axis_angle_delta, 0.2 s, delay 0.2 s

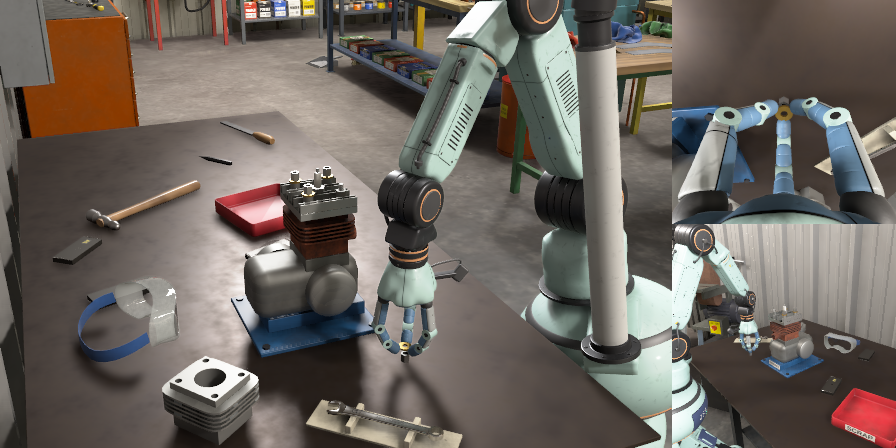R 193 297 34, 0 0 -100, -12 99 0, 17, tips 0 -17 146, 15 8 147, -14 8 147. Base. Camera -63 1305 711, 32 -85 -41, -94 -35 0

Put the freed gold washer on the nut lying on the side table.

position: -0.1 -0.1 -1.2; gripper: 0.2; thumb: 0.0 0.1 -0.1; index: -0.2 -0.1 -0.1; middle: 0.2 -0.1 -0.1
base: 0.0 0.0 0.0
